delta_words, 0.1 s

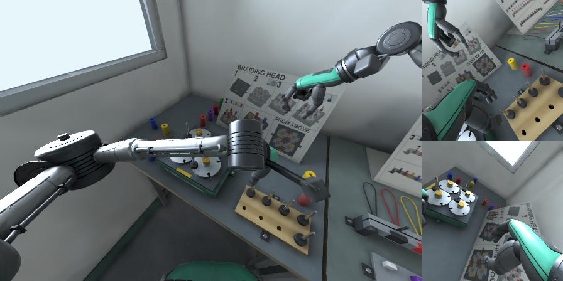R 266 249 378, 0 100 -1, -70 1 72, 37, tips 15 21 124, 24 73 125, 6 73 125, -10 40 66, -21 39 59. L 130 347 207, 0 100 0, -67 0 -74, 32, tips 15 -23 125, 24 -70 126, 6 -71 126, -10 -40 66, -22 -39 60. Base. Head 1 36. Camera 469, 0 71 71, 100 0 0

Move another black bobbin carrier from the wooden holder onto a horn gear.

R right 0 open 1t500500500m500500500r500500500l500500500 L left 1 down 28t500500500i500500500m500500500r500500500l500500500 B500500500 E501500
